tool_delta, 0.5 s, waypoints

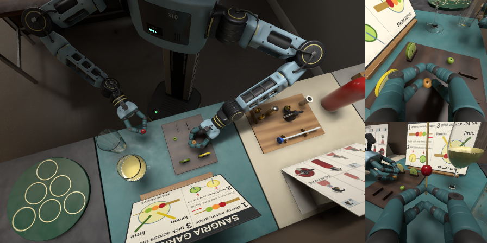R -133 708 198, 61 31 -73, -77 1 -64, 0, tips 19 -6 130, 19 6 130, -19 2 128, -19 -8 129. L 84 749 157, -64 62 -46, -58 0 81, 0, tips 19 6 130, 19 -7 130, -19 -13 131, -19 18 131. Camera 795, 5 95 32, 100 -5 0

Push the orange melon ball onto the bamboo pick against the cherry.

R500500500500500500500t500523486i499460464m500469473r500534474 L571529453492502493500t500499499i500502499m500505498r500495498
